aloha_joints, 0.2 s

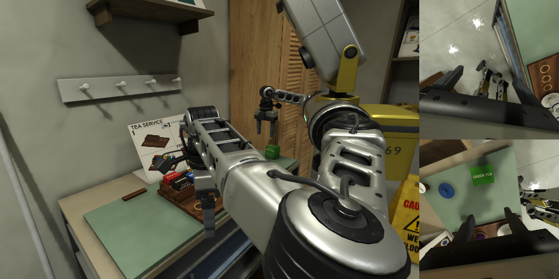R joints 124 107 -111 129 -90 105 -38, 261 -419 180, 0 0 -100, -88 48 0, 66. L joints 86 78 -75 130 97 -99 79, 321 294 197, 0 0 -100, 44 -90 0, 110. Torso joints 455. Base. Camera 169 664 501, 33 -89 -31, -94 -33 -4
[1.497, 1.356, -1.301, 2.271, 1.686, -1.728, 1.381, 1.00, 2.161, 1.861, -1.938, 2.243, -1.571, 1.830, -0.655, 0.60, 0.455, 0.000, 0.000, 0.000]

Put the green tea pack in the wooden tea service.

[1.495, 1.357, -1.303, 2.271, 1.683, -1.724, 1.380, 1.00, 2.069, 1.925, -1.893, 2.227, -1.613, 1.792, -0.316, 0.60, 0.456, 0.000, 0.000, 0.000]
